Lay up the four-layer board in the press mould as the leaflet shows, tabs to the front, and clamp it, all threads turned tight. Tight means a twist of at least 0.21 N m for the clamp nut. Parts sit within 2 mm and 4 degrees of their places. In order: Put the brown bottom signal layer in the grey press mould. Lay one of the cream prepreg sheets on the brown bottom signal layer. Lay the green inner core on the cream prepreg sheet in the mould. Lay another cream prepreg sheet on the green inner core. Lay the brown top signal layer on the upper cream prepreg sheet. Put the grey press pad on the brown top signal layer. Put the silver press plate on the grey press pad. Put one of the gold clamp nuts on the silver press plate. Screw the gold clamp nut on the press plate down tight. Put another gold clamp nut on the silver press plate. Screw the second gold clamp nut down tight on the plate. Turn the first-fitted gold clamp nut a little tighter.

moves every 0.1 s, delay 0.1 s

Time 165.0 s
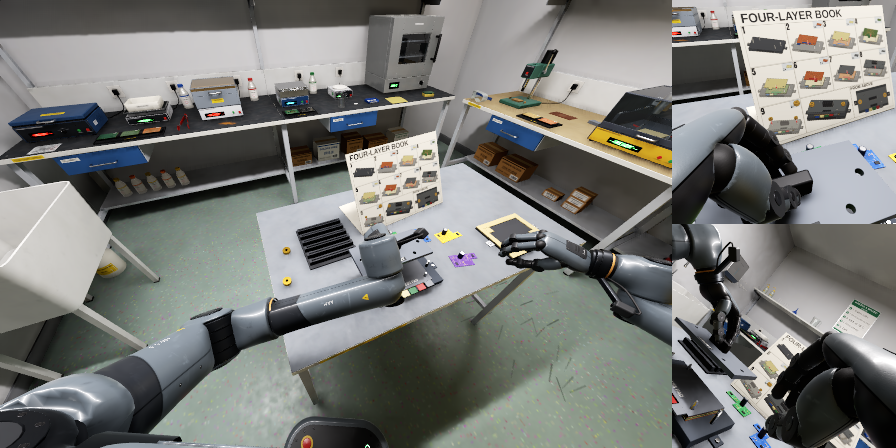C544 R611614332448576540440435546015t517531624i525562624m506562624r487540567e629565226 L544627347553582522538501408010t516466623i525440625m506439624r486457556e447609281 E503545

L526522486e519503496
L515520491
L504511496
hold
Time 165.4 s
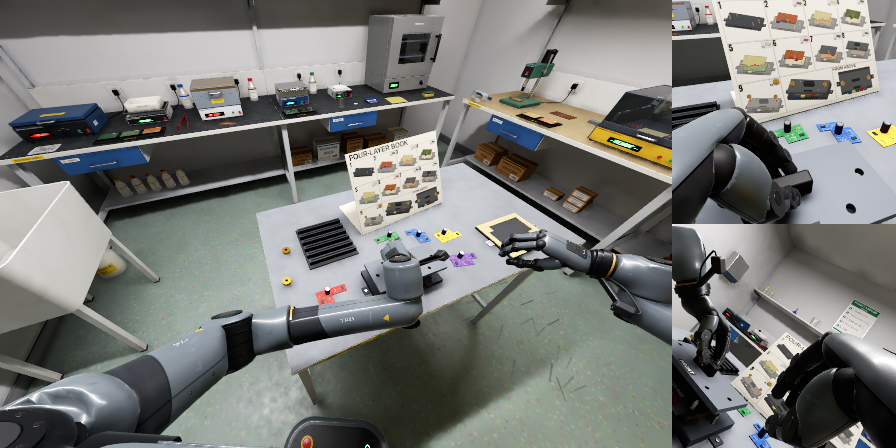C544 R611614332448576540440434546015t517531624i525562624m506562624r487540567e628565226 L552636343553582522538501408010t516466623i525440625m506439624r486457556e452610280 E503545

hold
hold
hold
L500498500
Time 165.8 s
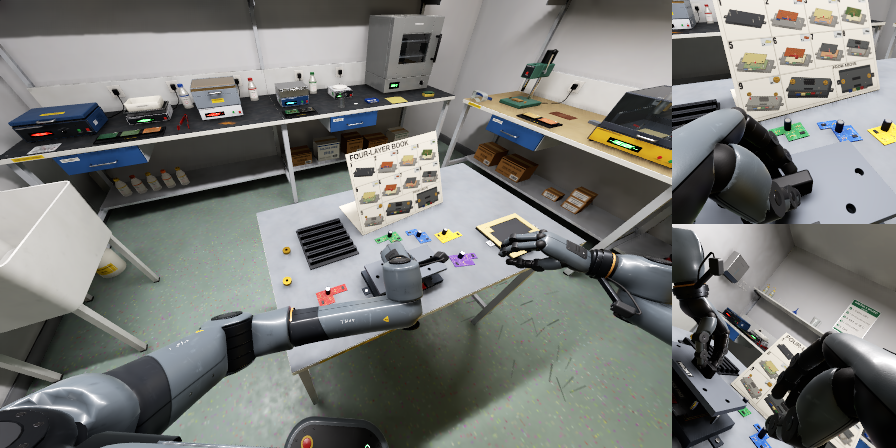C544 R611614332448576540440434546015t517531624i525562624m506562624r487540567e628565226 L552636343553582522538500407010t516466623i525440625m506439624r486457556e452610280 E503545

L500499500500500501500
L499501500499499502500
L499503499
L500503499
